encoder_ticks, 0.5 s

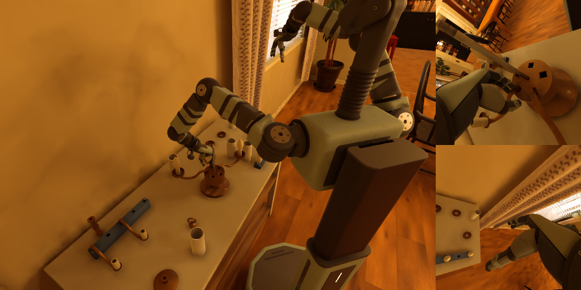R joints 148 -6 57 54 73 -37 -30, 554 -13 1332, 0 0 -100, 100 0 0, 81, tips 13 -11 103, 20 89 104, 5 90 105, -9 34 55. L joints 116 28 -39 91 -66 -30 -94, 390 375 912, 0 0 -100, -15 99 0, 24, tips 13 -21 104, 20 -57 105, 5 -58 105, -8 -34 55. Torso joints 795. Base. Camera -432 515 1642, 78 -18 -60, -25 -97 -2
3729,1977,2692,2665,2873,1625,1708,81,13,-11,103,20,89,104,5,90,105,-9,34,55,3367,2363,1608,3088,1302,1703,975,24,13,-21,104,20,-57,105,5,-58,105,-8,-34,55,795,0,0,2048

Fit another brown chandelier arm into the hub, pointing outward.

3727,1973,2688,2659,2873,1622,1706,81,13,-10,103,20,89,104,6,90,105,-9,34,56,3364,2363,1611,3085,1304,1703,977,34,13,-16,104,21,-66,105,6,-63,105,-8,-34,55,794,0,0,2048
